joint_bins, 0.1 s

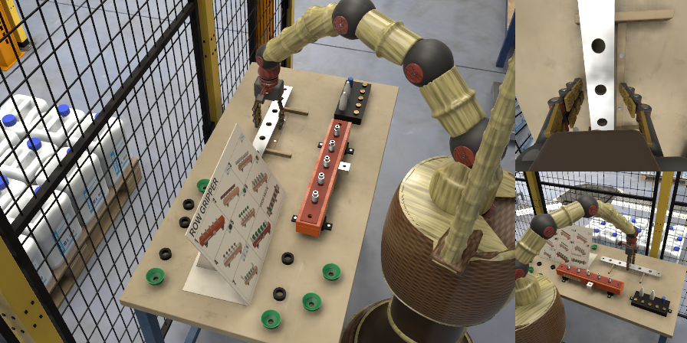R joints 9 51 21 64 0 43 61, 746 -118 855, 1 0 -100, -94 -34 -1, 68. Torso joints 303. Base. Camera -142 1054 2136, 44 -54 -72, -79 -61 -2

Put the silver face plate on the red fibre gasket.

128 129 127 127 128 129 128 74 128 128 128 128
